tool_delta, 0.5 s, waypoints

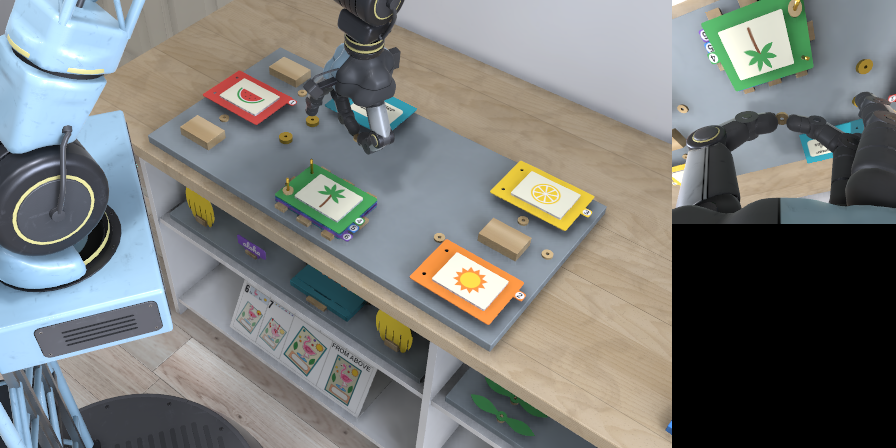R 32 869 1027, -3 100 4, -52 -5 86, 10, tips 0 -20 158, 30 100 173, 0 13 160, -30 111 168. Camera 973, 0 72 69, 100 0 0

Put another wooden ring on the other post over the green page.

R565534514499503463490t500503498i500500500m500496498r500500500
